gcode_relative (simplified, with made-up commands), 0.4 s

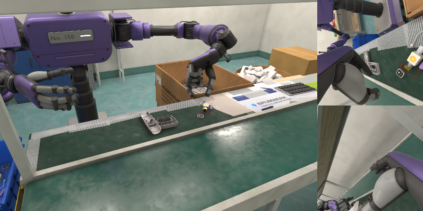R 660 -47 290, 1 100 3, 99 -1 -16, 168, tips 26 -18 216, 37 182 218, 7 183 219, -22 184 213, -49 181 180. L 762 585 152, 64 -35 -69, 63 75 20, 32, tips 26 -41 217, 27 -123 219, 11 -76 130, -17 -71 115, -37 -69 104. Camera 1619 -10 651, -81 33 -49, 38 92 -1

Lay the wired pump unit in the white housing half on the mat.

T2 G91 G1 X-39.9 Y61.7 Z-53.6 A4.8 B12.9 C2.7 S32.4
